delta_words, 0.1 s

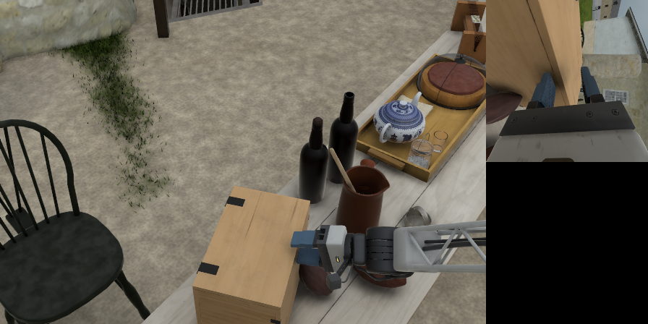R 110 983 751, -92 28 27, -27 -96 8, 45. Camera 1230, -1 69 72, 100 2 0

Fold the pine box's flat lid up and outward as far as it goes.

R left 3 up 1 away 2
